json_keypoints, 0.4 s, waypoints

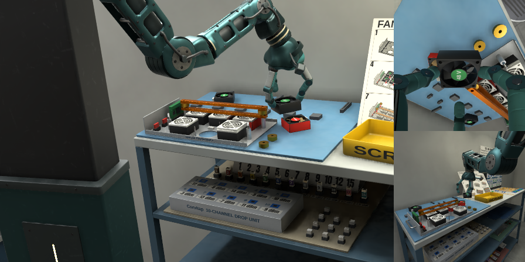R 491 -282 996, 19 12 -97, -10 99 11, 70, tips 0 -42 153, 35 20 153, -41 24 152. Base. Camera -895 -581 1444, 87 34 -35, 33 -94 -11
{"arm": {"points": [467.6, -296.7, 1112.9, 495.4, -326.4, 991.3, 486.2, -237.1, 1000.9], "thumb": [0.0, -42.1, 152.6], "index": [35.1, 20.3, 153.3], "middle": [-41.2, 23.8, 152.4]}, "base": [0.0, 0.0, 0.000]}

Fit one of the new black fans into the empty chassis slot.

{"arm": {"points": [464.8, -158.5, 1113.3, 498.4, -164.8, 992.1, 455.8, -101.9, 1001.2], "thumb": [0.0, -33.5, 150.7], "index": [25.7, 15.0, 151.1], "middle": [-41.4, 24.0, 152.3]}}
